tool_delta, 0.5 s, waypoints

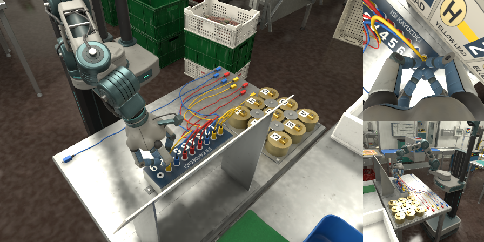R -62 622 473, 29 96 -2, -73 21 -66, 12, tips 0 -20 154, 20 0 155, 0 12 152, -13 0 152. Base. Camera 717, 0 71 71, 100 1 0

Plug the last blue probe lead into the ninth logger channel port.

R446540420478492479517t500495503i503500502m500512505r489500504 B500500500
